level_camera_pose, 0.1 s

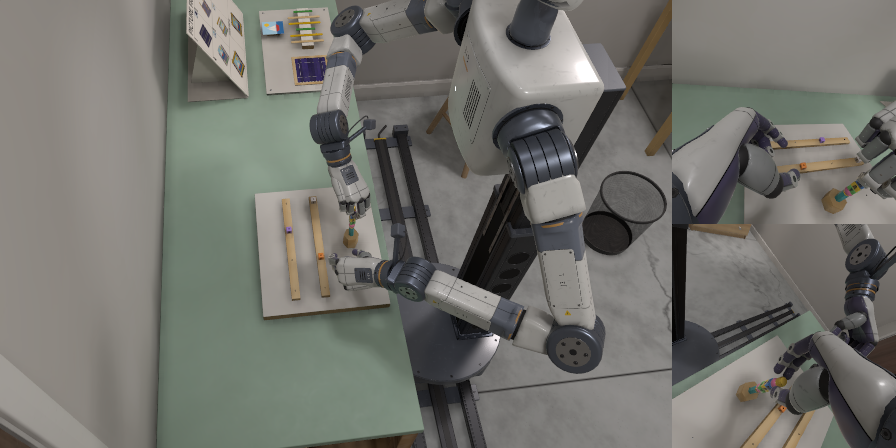R 86 1201 852, -1 100 1, 53 1 -85, 16, tips 15 32 125, 24 62 125, 6 62 125, -10 41 64, -22 40 58. L 63 1196 711, -17 67 72, 97 0 23, 20, tips 15 -22 124, 15 -71 126, 6 -43 74, -10 -41 66, -21 -39 59. Base. Camera 1388, 3 83 55, 100 -3 0
R521800463499600501553501415016t500500500i500500500m500500500r500500500l500500500 L516799428483567572597500523020t500500500i500500500m500500500r500500500l500500500 B500500500

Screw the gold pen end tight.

R522800463500600500586501449015r500500501
